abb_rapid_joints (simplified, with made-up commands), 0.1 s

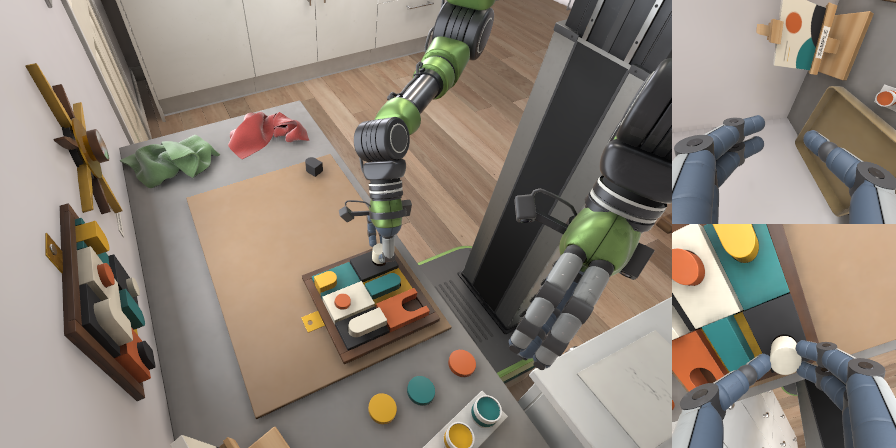R joints -32 -2 89 29 -59 129, 405 36 859, 0 -2 -100, -27 -96 2, 23, tips 0 -20 145, 12 20 146, -12 19 146. L joints 25 -10 140 0 -110 0, 460 395 1161, 79 36 -50, -46 -21 -86, 38, tips 0 28 145, 12 -27 147, -12 -27 147. Torso joints 778. Base. Camera 700 478 1542, -27 -60 -76, -91 42 -1
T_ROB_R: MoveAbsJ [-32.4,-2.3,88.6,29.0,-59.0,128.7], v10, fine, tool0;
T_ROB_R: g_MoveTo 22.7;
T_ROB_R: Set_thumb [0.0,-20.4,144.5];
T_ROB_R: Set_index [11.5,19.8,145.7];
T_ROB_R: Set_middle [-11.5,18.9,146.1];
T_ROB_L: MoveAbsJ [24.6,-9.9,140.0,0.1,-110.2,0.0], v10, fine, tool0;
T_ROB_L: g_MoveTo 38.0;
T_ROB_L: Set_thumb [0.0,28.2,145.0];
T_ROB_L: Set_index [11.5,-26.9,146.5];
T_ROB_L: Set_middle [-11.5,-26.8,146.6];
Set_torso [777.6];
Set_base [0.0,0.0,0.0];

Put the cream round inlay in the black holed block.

T_ROB_R: MoveAbsJ [-32.0,-1.5,87.7,29.8,-60.3,128.3], v40, fine, tool0;
T_ROB_R: g_MoveTo 8.1;
T_ROB_R: Set_thumb [0.0,-11.8,141.5];
T_ROB_R: Set_index [11.5,13.4,143.5];
T_ROB_R: Set_middle [-11.5,11.7,143.8];
T_ROB_L: g_MoveTo 38.2;
T_ROB_L: Set_thumb [0.0,28.0,144.9];
T_ROB_L: Set_index [11.5,-26.5,146.5];
T_ROB_L: Set_middle [-11.5,-26.5,146.5];
Set_base [0.1,0.2,0.0];
